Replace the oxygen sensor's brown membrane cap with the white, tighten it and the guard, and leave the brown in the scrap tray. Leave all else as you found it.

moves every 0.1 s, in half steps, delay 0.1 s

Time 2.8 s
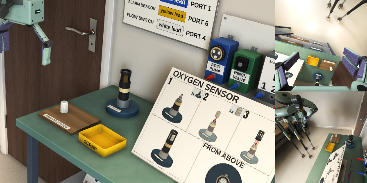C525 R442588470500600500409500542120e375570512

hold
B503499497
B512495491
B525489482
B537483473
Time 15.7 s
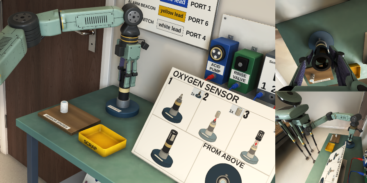C525 R506643583500600500547500412048e421596555

R500500500500610500500
R500500500502610499500
R500500500502608499500
R500500500500610500500
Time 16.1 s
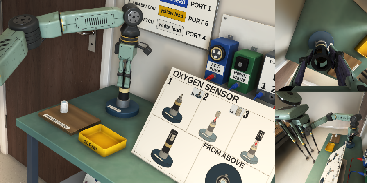C525 R506643583500600500469500405048e421599556

R500502500500610500500
R500502500500610500500
R500500500500608500500
R500500500500610500500
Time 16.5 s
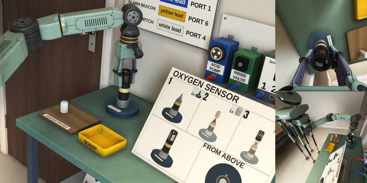C525 R505643583500600500410500456048e421601556

R500500500500610500500e502496499
R500500500500612500500
R500500500500608500500
R500502500500588500500
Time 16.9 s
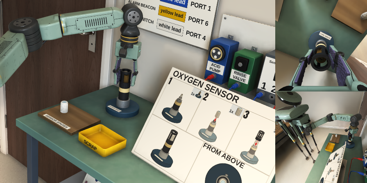C525 R505643583500600500406500534048e421601556

R500500500500546500500
hold
hold
R500500500500498500460
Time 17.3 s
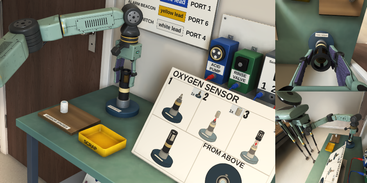C525 R505643583500600500421500561048e421602556

R500500500500498500460
R500500500500500500460
R500500500500500500460
hold
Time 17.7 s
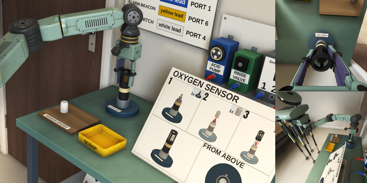C525 R506643583500600500421500561041e421602556

hold
hold
hold
R500500500500476500500
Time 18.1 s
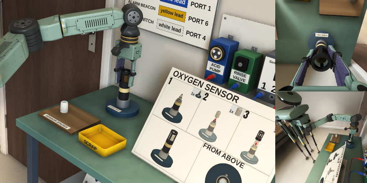C525 R506643583500600500420500561040e421602556

R500500500500432500500
R500500500500402500500
R500500500500392500500
R500500500500390500500e497482497
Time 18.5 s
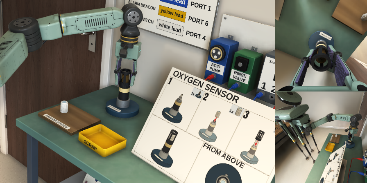C525 R506643583500600500401500513040e421601556

R500500500500388500500
R500500500500388500500
R500500500500392500500
R500500500500392500500
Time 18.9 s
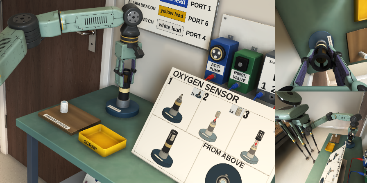C525 R506643583501600500422500437040e420598556

R500500500498388501500
R500500500498390501500
R500500500498390501500
R500500500498388501500
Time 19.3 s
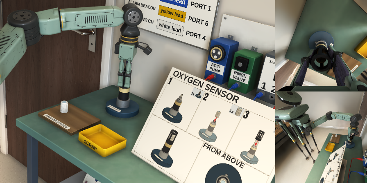C525 R506643583500600500492500400040e420595555

R500500500498390501500
R500500500500390500500
R500500500500388500500
R500500500499388498500
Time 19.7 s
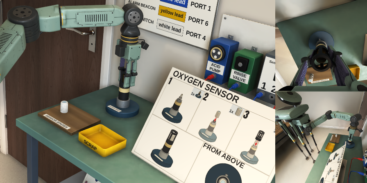C525 R506643583500600501567501425040e420592554

R500500500499390498500
R500500500499390498500
R500500500499388498500e499498498
R500500500499388498500e498504501
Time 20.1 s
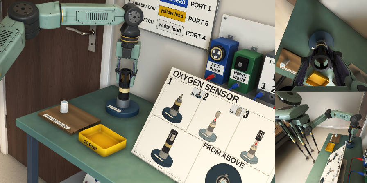C525 R505643583500600500600500497040e421588552

R500500500500392500500
R500498500500392500500e498502501
R500498500500390500500
R500496500500414500500e497500500
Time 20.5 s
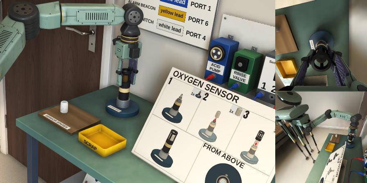C525 R505643583500600500571500570040e421588552

R500496500500458500500
R500496500500488500500
hold
hold
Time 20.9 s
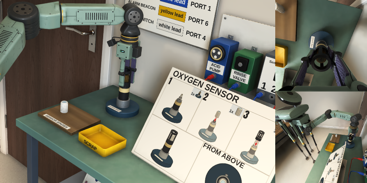C525 R505643583500600500548500588040e421588552

R500500500
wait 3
R500500500500500500510
R500500500500500500508
hold
hold
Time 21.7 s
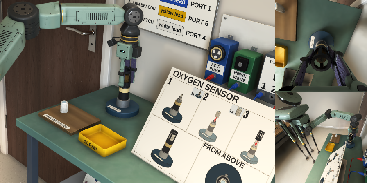C525 R505643583500600500548500588047e421588552

R500500500500516500500
R500498500500558500500
R500498500500594500500
R500500500500608500500
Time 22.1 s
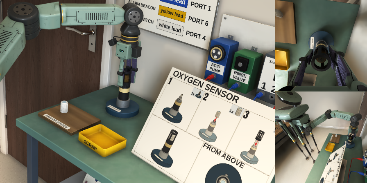C525 R506642583500600500563500577048e421589553

R500500500500610500500
R500500500500610500500
R500500500500610500500
R500500500500610500500
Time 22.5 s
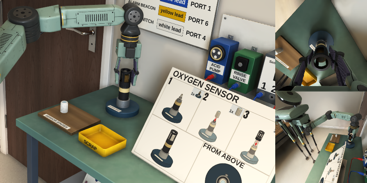C525 R505642583500600500600500508048e421592554

R500500500500610500500
R500502500500608500500
R500500500500608500500
R500500500500610500500
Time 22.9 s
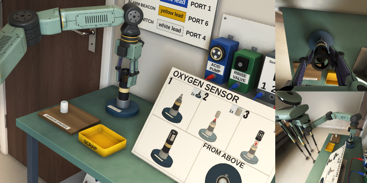C525 R505642583500600500575500434048e421595555

R500500500500612500500
R500500500500610500500
R500502500500610500500
R500502500500608500500
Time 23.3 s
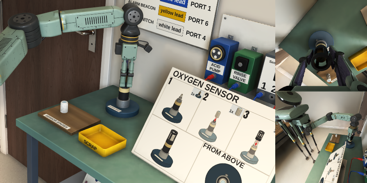C525 R505642583500600500503500400048e421598556

R500500500500608500500
R500500500500608500500
R500500500500612500500
R500500500500608500500
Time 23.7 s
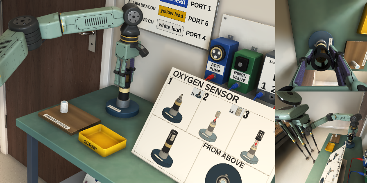C525 R505643583500600500430500429048e421600556

R500500500500610500500
R500500500500610500500e500500500
R500500500500608500500e499492498
R500500500500610500500
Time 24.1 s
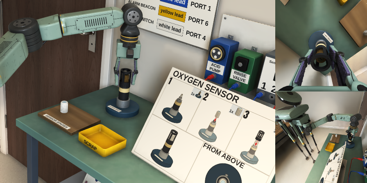C525 R505643583500600500400500501048e421601556

R500502500500594500500
R500502500500554500500
hold
R500498500500502500500
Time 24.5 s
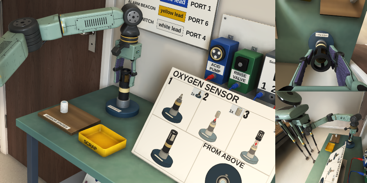C525 R505643583500600500420500560048e421601556

R500500500500500500460
R500500500500500500460
R500500500500498500460
R500500500500498500490
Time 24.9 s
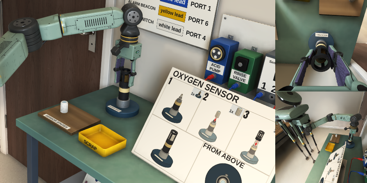C525 R505643582500600500421500561041e421601556

R500500500500500500490
R500500500500500500490
hold
hold
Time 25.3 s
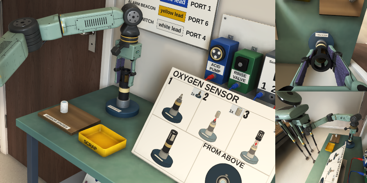C525 R505643582500600500420500560040e421601556

R500500500500484500500
R500500500500442500500
R498500501500406500500
R498498501500394500500
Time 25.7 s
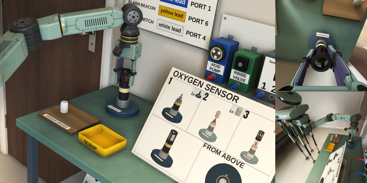C525 R505643582500600500410500544040e421601556

R498498501500390500500
R498498501500390500500
R498498501500388500500
R498498501500390500500
